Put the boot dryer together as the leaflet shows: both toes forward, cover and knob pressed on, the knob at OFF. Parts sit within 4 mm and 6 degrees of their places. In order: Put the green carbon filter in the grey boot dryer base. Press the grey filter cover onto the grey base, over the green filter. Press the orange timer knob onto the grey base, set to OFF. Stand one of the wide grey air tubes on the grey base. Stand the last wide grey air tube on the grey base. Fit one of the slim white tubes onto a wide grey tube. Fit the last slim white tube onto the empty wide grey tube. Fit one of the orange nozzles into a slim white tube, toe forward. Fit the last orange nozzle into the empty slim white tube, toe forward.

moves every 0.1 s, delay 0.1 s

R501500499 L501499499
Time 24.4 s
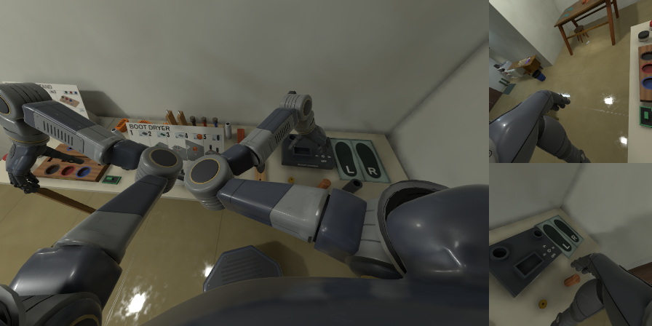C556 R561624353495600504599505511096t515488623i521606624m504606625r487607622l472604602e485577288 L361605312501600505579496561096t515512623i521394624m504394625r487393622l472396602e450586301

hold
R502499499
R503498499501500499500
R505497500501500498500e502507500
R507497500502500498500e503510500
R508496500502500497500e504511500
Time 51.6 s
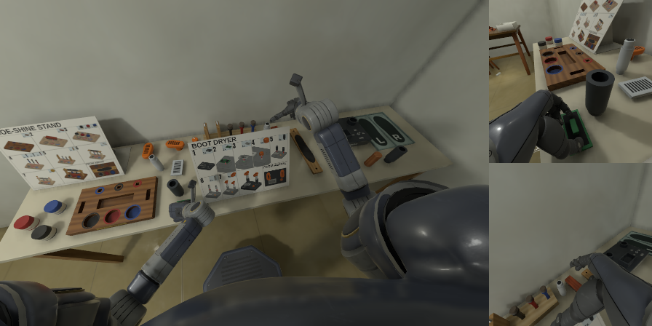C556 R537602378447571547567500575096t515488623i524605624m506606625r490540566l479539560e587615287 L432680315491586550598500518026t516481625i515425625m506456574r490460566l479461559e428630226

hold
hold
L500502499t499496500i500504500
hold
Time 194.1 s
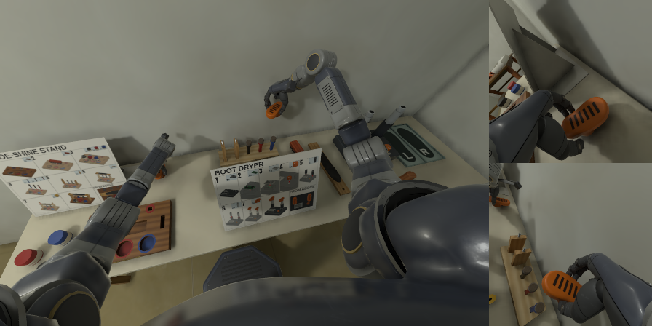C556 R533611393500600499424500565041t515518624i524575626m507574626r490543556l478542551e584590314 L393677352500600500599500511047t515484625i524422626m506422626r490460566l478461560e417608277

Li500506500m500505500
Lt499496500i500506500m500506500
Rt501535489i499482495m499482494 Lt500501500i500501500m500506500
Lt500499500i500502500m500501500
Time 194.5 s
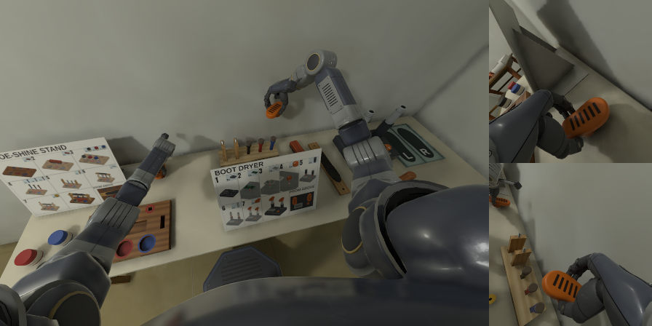C556 R533611393500600499424500565041t515518624i524575626m507574626r490543556l478542551e584590314 L393677352500600500599500511040t515482625i524427626m506428626r490460566l478461560e417608277

Lt501486497i499507498m500505497r500500499l500500499
Lt502471493i499514497m499510496r500500497l501500497
Rt505535490i498483496 Lt503463488i498518495m499515494
L500498499t503465489r500500497
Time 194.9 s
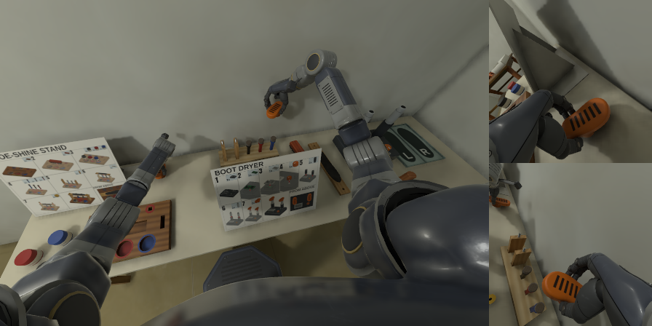C556 R533611393500600499424500565041t512518624i525574625m507574626r490543556l478542551e584590314 L393677352500600500599500511037t515481624i524428625m506429625r490459564l479461558e417608277

L500490498i498519495m500516494r500500497l501500497
L501480496501501500500e491499496
L504474493500506500500r500500497e486502487
L506472490500512499500r500500497l500500498e485506481
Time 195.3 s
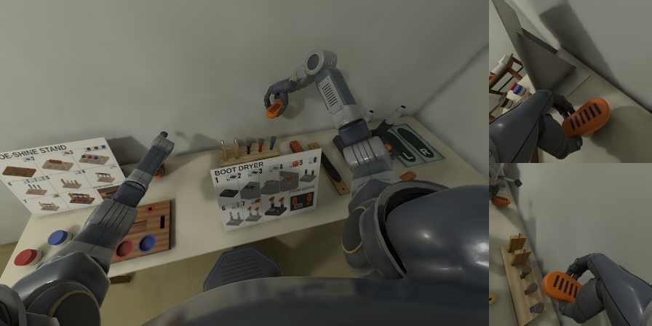C556 R533611393500600499424500565041t513517624i525574625m507574626r490543556l478542551e584590314 L394671351500600500600500509036t515480624i524428625m507429625r490460561l479461555e413609274

Rt506535490 L506473490500516499500e486507479
L506476490500517500500t504466489r500499497l500500498e488505480
L506479491500517500500
L505480492500518500500
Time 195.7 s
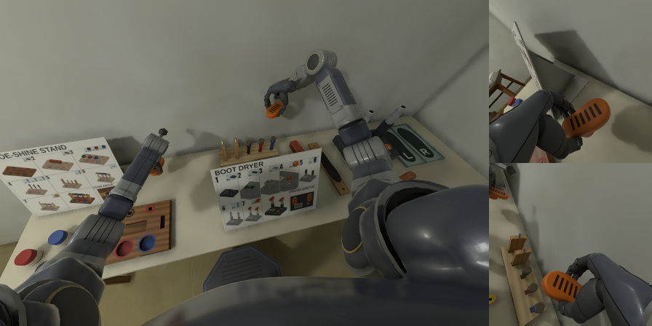C556 R533610393500600499424500565041t515517624i525574625m507573625r490543556l478542551e584590314 L397660347500600500599500485036t515480624i524428625m507429625r490459558l479461553e408612264

L505482492500518500500r499499499l500499499
L505482492500517500500
L505482492500517500500
L505483492500517500500r500499499l500499499
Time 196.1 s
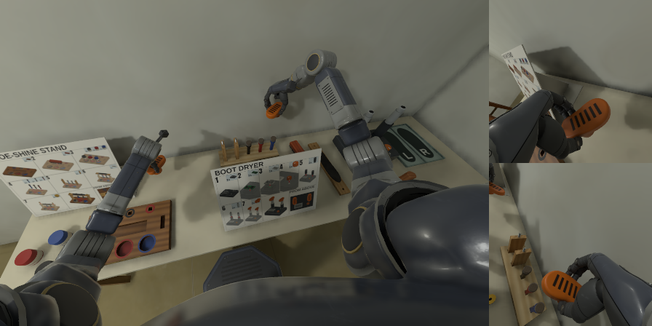C556 R533611393500600499424500565041t515517624i525574625m507573625r490543556l478542551e584590314 L399652344500600500591500459036t515480624i524428625m507429625r490458557l479460552e404614256

L505484492500517500500e490499485
L505484493500517500500e489497486
L505483493500518500500
L505483492500518500500
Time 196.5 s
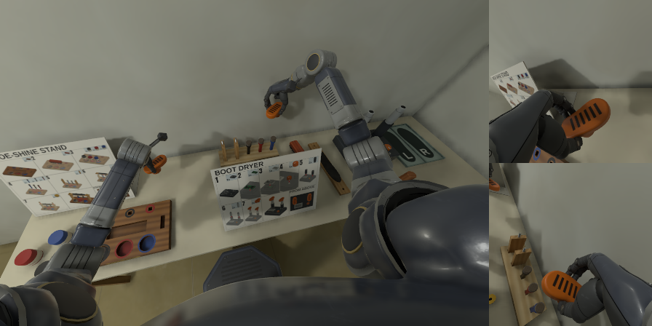C556 R533611393500600499424500565041t515517624i525574625m507573625r490543556l478542551e584590314 L401645341500600500577500436036t515480624i524428625m507429625r490458556l478459551e401613249

L504483492500517500500
L505483492500517499500
L505482492500517499500t505466489r500499500l500499500
L505481492501517500500e489492491
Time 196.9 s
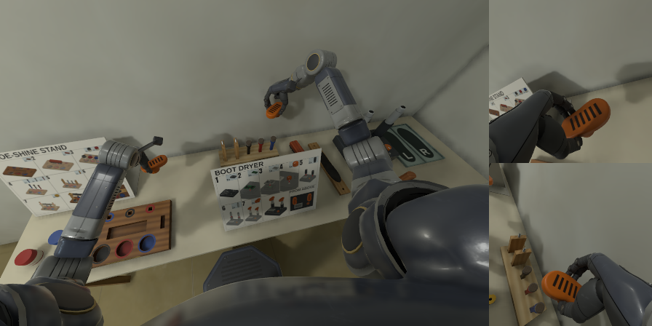C556 R533611393500600499424500565041t515517624i525574625m507573625r490543556l478542551e584590314 L403637338500600500557500418036t515480624i524428625m507429625r490458556l478459551e397612244

L506481492501517500500
L506480491500518500500
L506478490500517500500
L506478490500516500500
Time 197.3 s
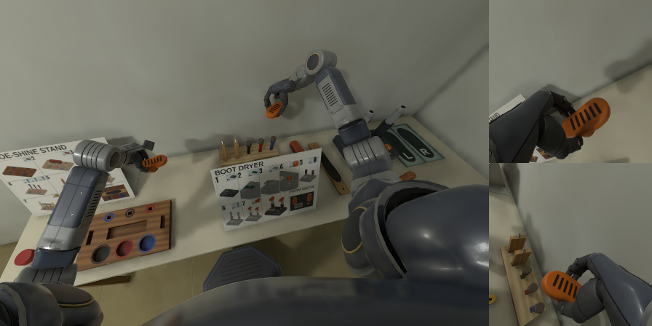C556 R533610393500600499424500565041t515517624i525574625m507573625r490543556l478542551e584590314 L406629335499600501533501406036t516480624i524428625m507430625r490457556l478458551e393608240

L506480491500513499500
L505483493500509499500
L503490496
Rt504536489m499483495 L501496498500501500500
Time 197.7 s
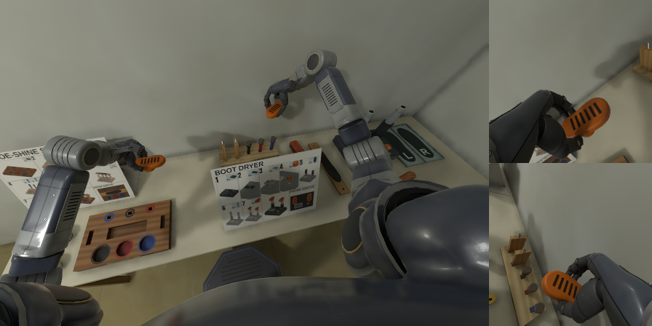C556 R533610393500600499424500565041t515517624i525574625m507573625r490543556l478542551e584590314 L408621332500600501517501401036t516480624i524428625m507430625r490457556l478458551e390606239

hold
hold
B500499500
B500495500
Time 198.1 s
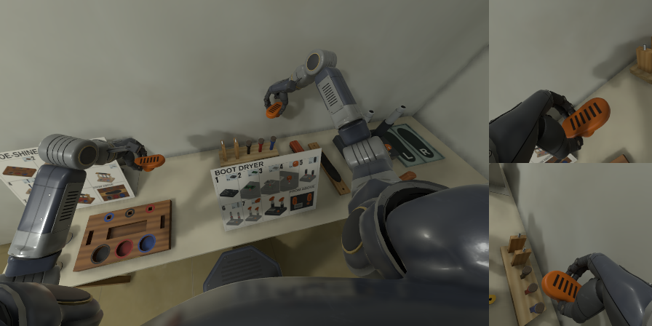C556 R533610393500600499424500565041t515517624i525574625m507573626r490543556l478542551e584590314 L408620332500600501516501401036t516480624i524428625m507430625r490457556l478458551e390605239

B500489500
B500482500
B500476500
B500471500
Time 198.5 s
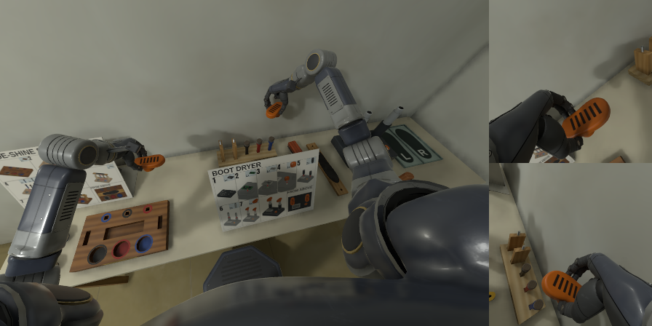C556 R533610393500600499424501565041t515517624i525574625m507573626r490543556l478542551e587590315 L409621332501600501517501401036t516480624i524428625m507430625r490457556l478458551e393605240

B500466500
B500461500
B500456500
B500452500
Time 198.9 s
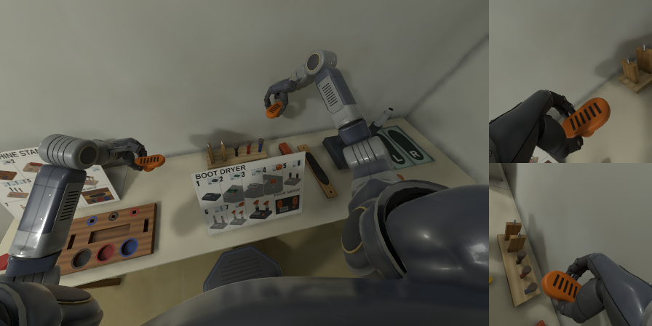C556 R533610393500600499424501565041t515517624i525574625m507573626r490543556l478542551e587590315 L409621332500600501516501401036t516480624i524428625m507430625r490457556l478458551e394605240

B500447500
B500443499
B500440499
B500438500
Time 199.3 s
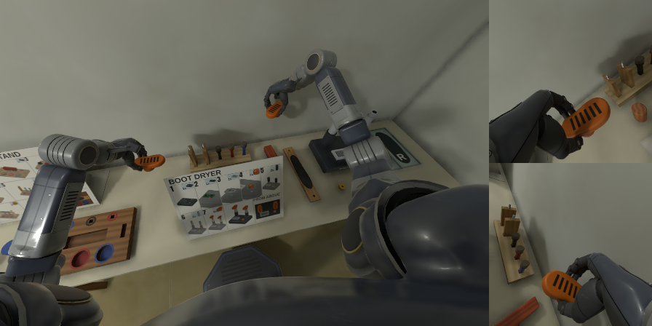C556 R533610393500600499424501565041t515517624i525574625m507573626r490543556l478542551e588590315 L409621332500600501516501401036t516480624i524428625m507430625r490457556l478458551e394605240

B500435500
B500433500
B500431500
B500430500
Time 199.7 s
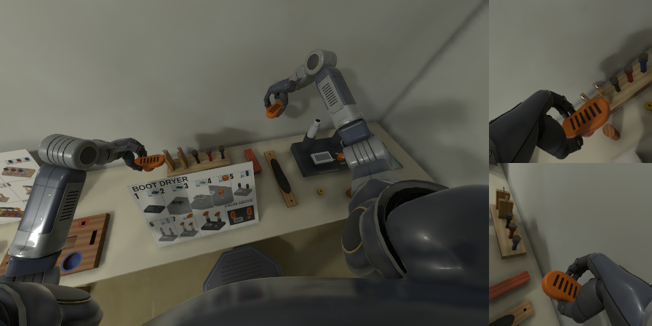C556 R533610393500600499424500565041t515517624i525574625m507573626r490543556l478542551e588590315 L408621332500600501516501401036t516480624i524428625m507430625r490457556l478458551e394605240

B500429500
B500429500
B500430500
B500431500
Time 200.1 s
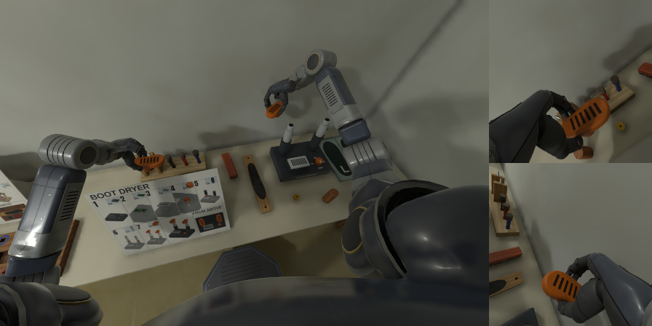C556 R533610393500600499424500565041t515517624i525574625m507573626r490543556l478542551e588590315 L408621332500600501517501401036t516480624i524428625m507430625r490457556l478458551e394605240

B500432500
B500434500
B500436499
B500439499
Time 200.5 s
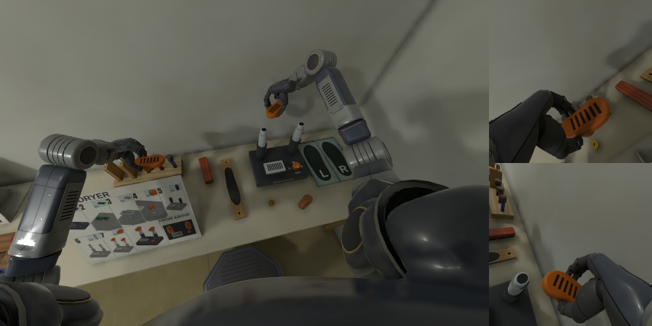C556 R533611393500600499424500565041t515517624i525574625m507573626r490543556l478542551e587590315 L408620332500600501517501401036t516480624i524428625m507430625r490457556l478458551e393605240

B500443500
B500446501
B500450500
B500455500
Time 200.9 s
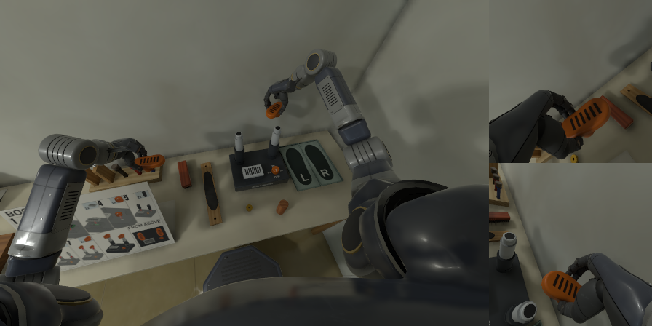C556 R533611393500600499424500565041t515517624i525574625m507573626r490543556l478542551e586590315 L408620332500600501517501401036t516480624i524428625m507430625r490457556l478458551e393605240

B500460500
B500464500
B500469500
B500475500
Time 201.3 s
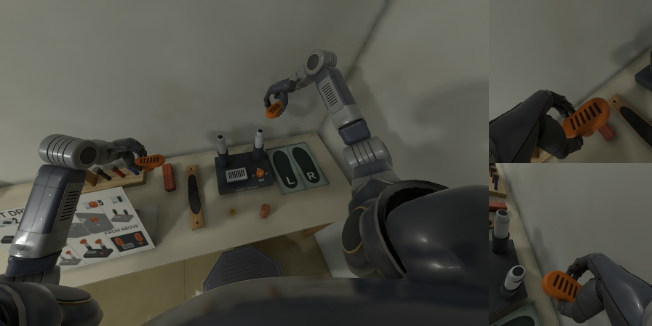C556 R533611393500600499424500565041t515517624i525574625m507573626r490543556l478542551e585590314 L408620332500600501517501401036t516480624i524428625m507430625r490457556l478458551e391605239

Rt505536489 B500481500
Lt503465488m499515495 B500487500
B500492500
hold
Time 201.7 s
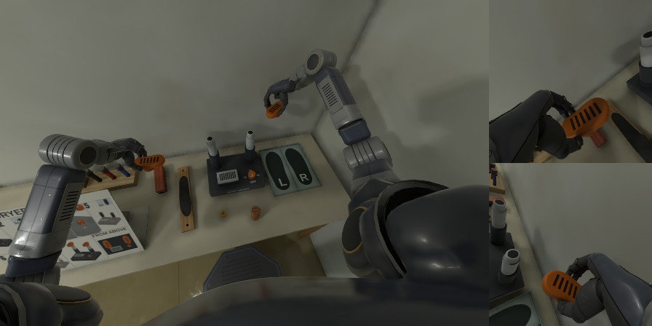C556 R532611393500600499424500565041t516517624i525574625m507573626r490543556l478542551e584590314 L408620332500600501517501401036t516480624i524428625m507429625r490457556l478458551e390605239

hold
hold
hold
hold
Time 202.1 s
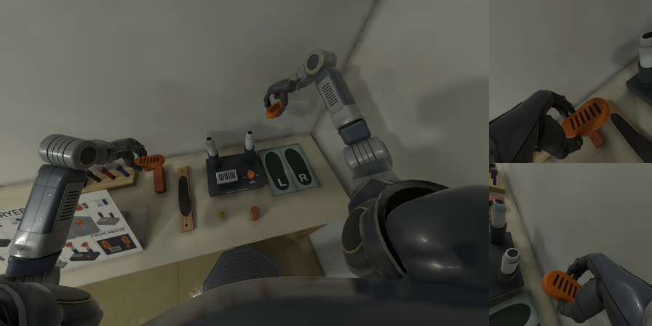C556 R533610393500600499424500565041t516517624i525574625m507573626r490543556l478542551e584590314 L408621332500600501517501401036t515480624i524428626m506429625r490457556l478458551e391605239

hold
L508490503500504500500
L516481508500509500500
L520476512500513500500
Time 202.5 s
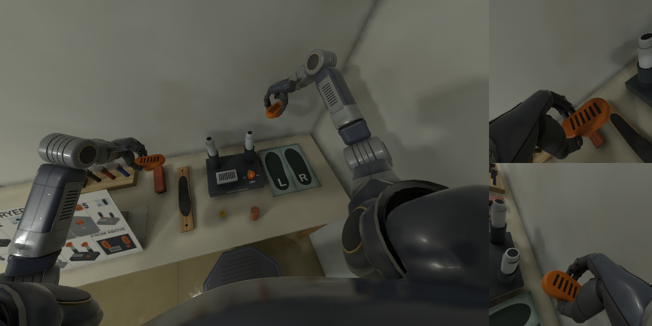C556 R533610393500600499424500565041t516517624i525574625m507573626r490543556l478542551e584590314 L411618333500600501512500401036t515480624i524428626m506429625r490457556l478458551e389603243

L522475513500516499500
L522475512500518499500
L520476510500518500500
L518478509500518500500
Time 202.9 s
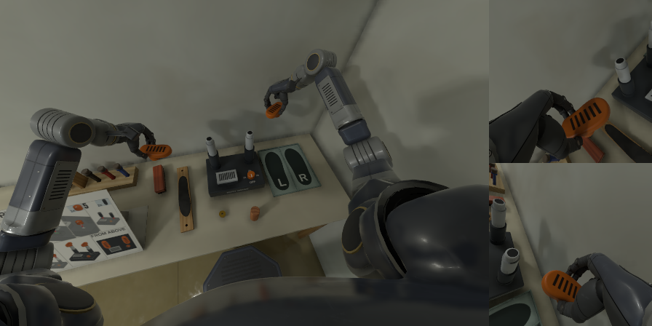C556 R533611393500600499424500565041t516517624i525574625m507573626r490543556l478542551e584590314 L420607339501600500487500401036t515480624i524428626m506429625r490457556l478458551e386595253

L518479509500518499500e498482520
L518480510500518499500e499482520
L517482510500518499500
L518485510500518499500
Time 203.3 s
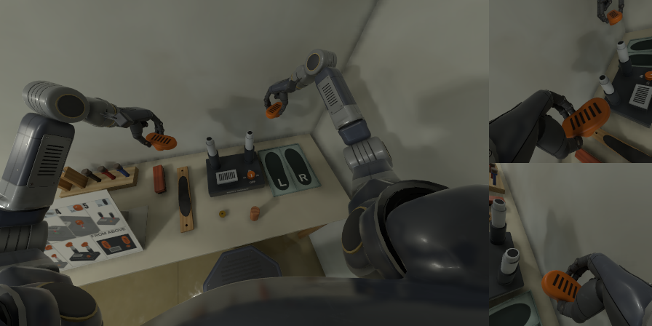C556 R533610393500600499424500565041t516517624i525574625m507573626r490543556l478542551e584590314 L428598343501600499460500408036t515480624i524428626m506429625r490457556l478458551e386587263

Rt502536489m499484495 L520487510500518499500
L521490511500518500500
L521493512500518500500
L522497512500518499500
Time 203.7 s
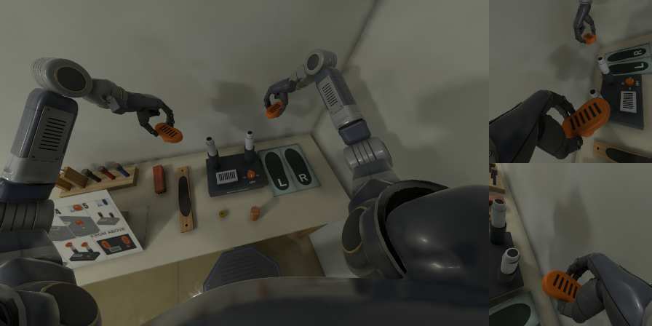C556 R533610393500600499424500565041t515517624i525574625m506573626r490543556l478542551e584590314 L437593349501600498436500423036t515480624i524428626m506429625r490457556l478458551e390582273

L523500512500518499500
L523504512500518500500
L523508512501517500500e517493521
L523511513501517500500
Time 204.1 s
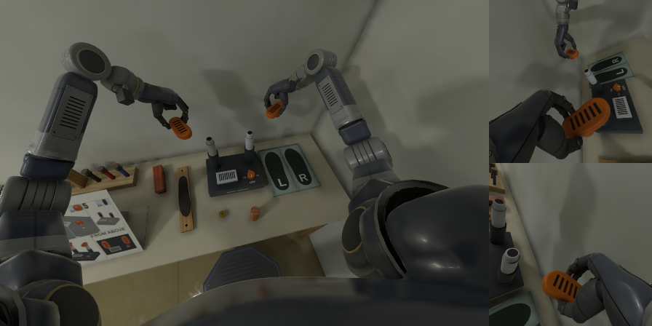C556 R533610393500600499424500565041t515517624i525574625m506573626r490543556l478542551e584590314 L447595355501600497417500444036t515480624i524428626m506429625r490457556l478458551e397579282

L523513513500518500500
L526517514499518500500
L527519515500517500500
L524521513501514500500
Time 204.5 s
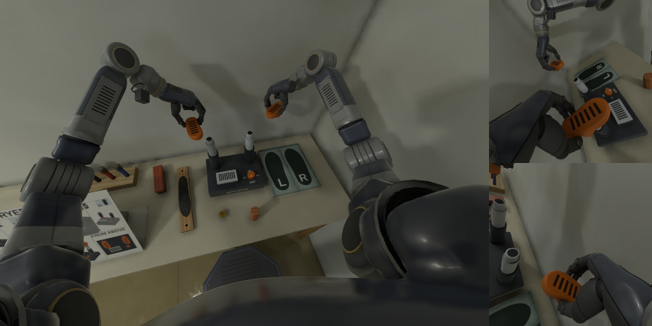C556 R533611393500600499424500565041t515517624i525574625m506573626r490543556l478542551e584590314 L458602362501600496405499468036t515480624i524428626m506429625r490457556l478458551e409577292

L519522510501510500500
L510520505500505500500
L503514500
L500507498
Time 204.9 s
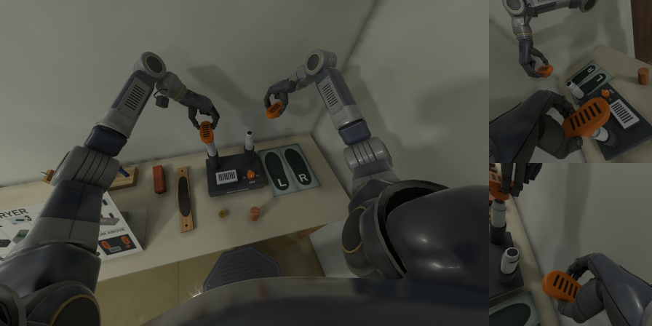C556 R533611393500600499424500565041t515517624i525574625m506573626r490543556l478542551e584590314 L465611366500600496402499481036t515480624i524428626m506429625r490457556l478458551e415579295

Rt504536489i497482495 L499502498
hold
hold
hold
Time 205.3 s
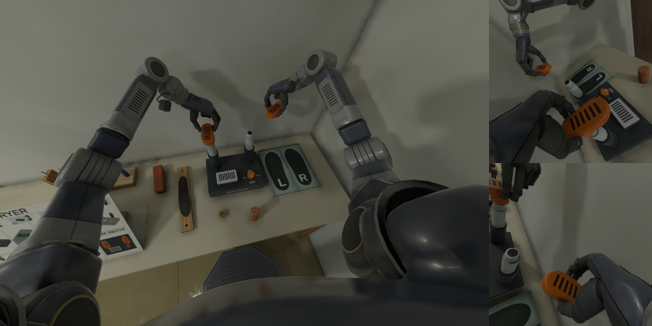C556 R533611393500600499424500565041t515517624i524574625m506573626r490543556l478542551e584590314 L465612366500600497402500480036t515480624i524428626m506429625r490457556l478458551e415580295

L499501498
L499503497500500499500
L499504497
L499504498
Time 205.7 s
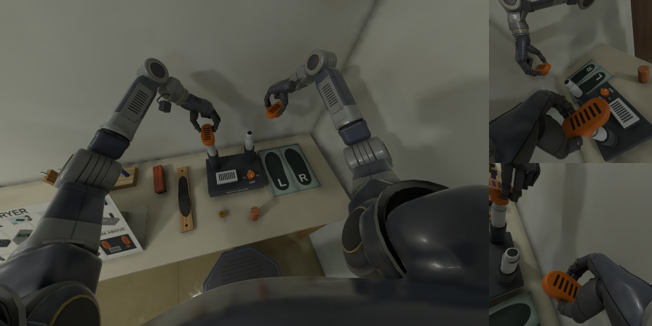C556 R533611393500600499424500565041t515517624i524574625m506573626r490543556l478542551e584590314 L465614365501600497402500480036t515480624i524428626m506429625r490457556l478458551e415581294

L499505498
L499506498
L500505498
L500505499e500498501
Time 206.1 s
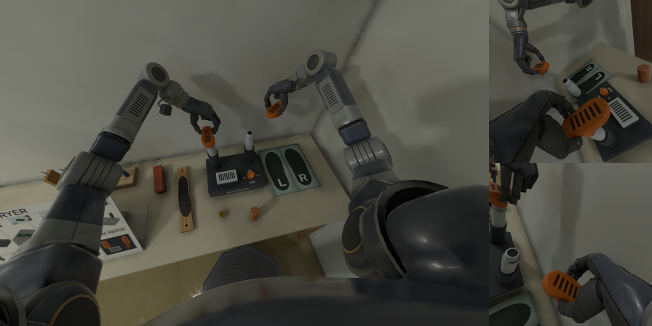C556 R533611393500600499424500565041t515517624i524574625m506573626r490543556l478542551e584590314 L464616365501600497402500480036t515480624i524428626m506429625r490457556l478458551e415582294

L500505499
L499504498
L499504498
L500505498
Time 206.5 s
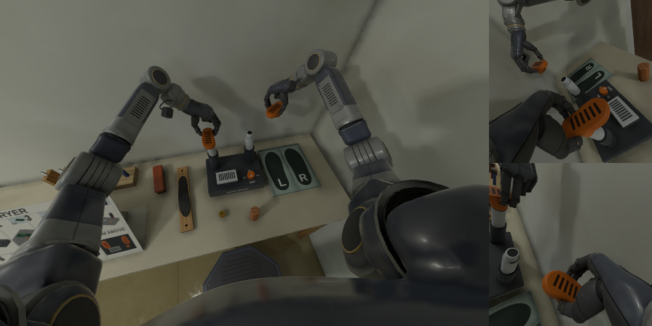C556 R533610393500600499424500565041t515517624i524574625m506573626r490543556l478542551e584590314 L465618365501600497402500480036t515480624i524428626m506429625r490457556l478458551e414582294

L500504498
hold
hold
Lt502479495i498512497m499509497
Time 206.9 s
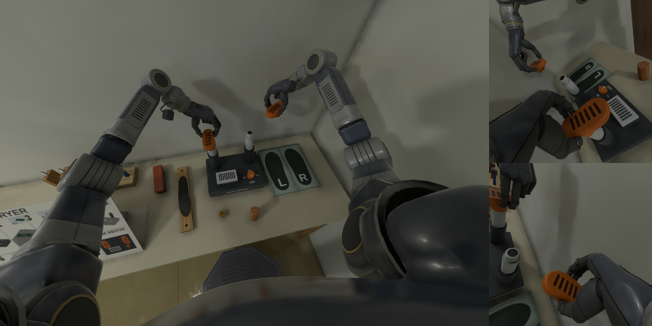C556 R533610393500600499424500565041t515517624i524574625m506573626r490543556l478542551e584590314 L465620365501600497402500480036t515480624i524428626m506429625r490457556l478458551e414583294

Lt500496500i500502500m500502500
L500499499t500501500i500499500m500499500
Lt500502500i500497500m500497500
L499499499t500502500i500496500m500496500
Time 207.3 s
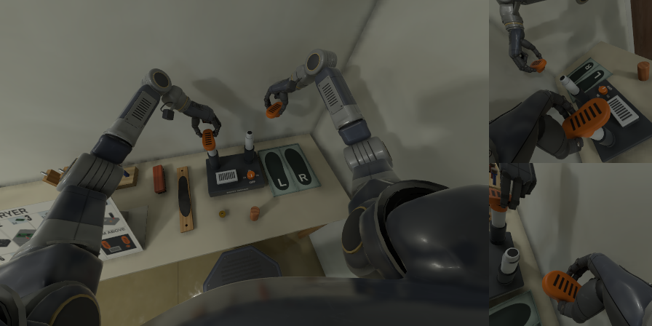C556 R533610393500600499424500565041t515517624i524574625m506573626r490543556l478542551e584590314 L465619365501600497402500480041t515482625i524426626m506427625r490457556l478458551e415583294

L499496498t500505500i500494500m500494500r500501501l500501501
L499489498t500509500i500491500m500490500r500500503l500500503
L496482496500499500500t500507500i500493500m500492500r500501504l500501504
L485480486498496500500t500504500i500496500r500501503l501502506
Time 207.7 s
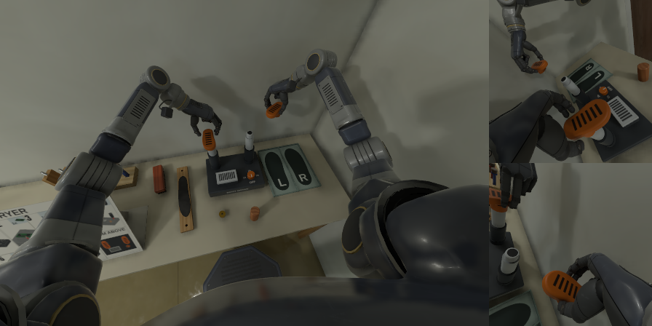C556 R533610393500600499424500565041t515517624i524574625m506573626r490543556l478542551e584590314 L464615365501600497402500480057t515490625i524417626m506418625r490457559l478458554e414581294

Rt503536489 L474482476497493499500r500503504
L470489473495489498500t500499500r500502504l501501502
L471496475493485497500t500499500l500500502e475510476
L474500477493483497500r500500502
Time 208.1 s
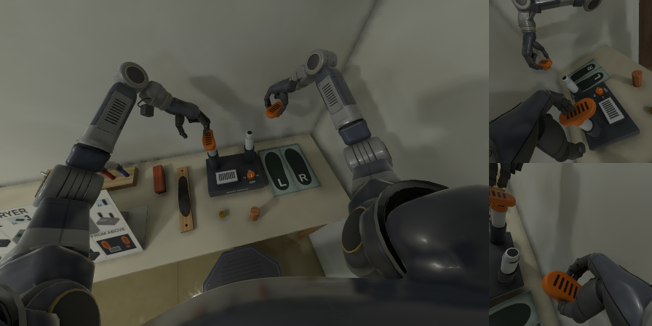C556 R533610393500600499424500565041t515517624i524574625m506573626r490543556l478542551e584590314 L452610355505599490407501464058t515490625i524416626m506417625r490460563l478460558e402585284

R499499498500499500500 L476501479493483497500r500500502
R494498492500495500500 L478502481493484497500r500500502l501500501
R487496486500491500500 L479502482493484496500
R483496483500486500500 L479502482493483495500
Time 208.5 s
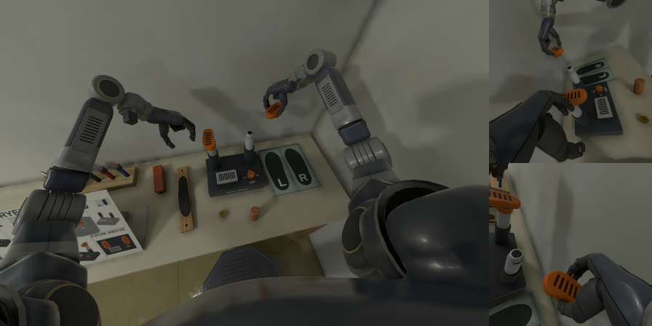C556 R530610390500600499419500559041t515517624i524574625m506573626r490543556l478542551e584590314 L443611346514597482419500441058t515490625i524416626m506417625r490460566l479460559e395591273

R482496482500483500500 L479503482494483495500
R483496482500482500500 L480504482495484495500e491512475
R484495483501481500500 L481504482495484495500
R485495484500481500500 L481504482495483495500
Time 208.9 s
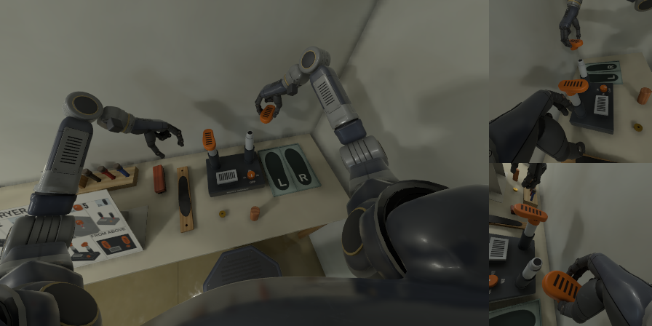C556 R523608383500600500406500535041t515517624i524574625m506573626r490543556l478542551e581590316 L434613338527594479437501422058t515490625i524416626m506417625r490460566l479460559e392597261

R486496484500481500500 L480505483495483494500
R486496484500482500500 L480506482496484493500
R484497483500482500500 L479506481496484493500
R483498482500481500500e491494507 L478507480497483494500
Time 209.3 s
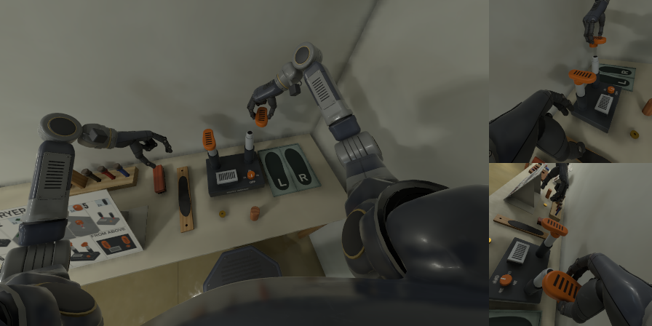C556 R516607376501600500400501507041t515517624i524574625m506573626r490543556l478542551e578588318 L426615331541589482459500409058t515490625i524416626m506417625r490460566l479460559e392605248

R483499481500482501500 L478508479497484494500
R483502481500485501500 L476509477498484493500e509515469
R483506482500489500500 L475509476498485493500
R490511488500494500500 L478508478499488495500
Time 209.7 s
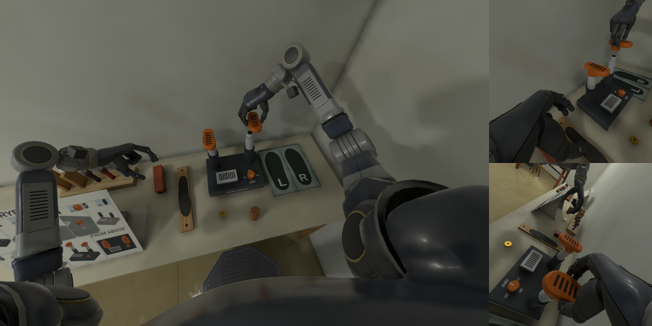C556 R508608368500600501401500484041t515517624i524574625m506573626r490543556l478542551e574588320 L416619322554584491483500401058t515490625i524416626m506417625r490460566l479460559e397613234

R496513495t502536489m500483494 L483506483499491497500
R500508499 L491503490499496498500
hold
R501500499 L501500500500500500500
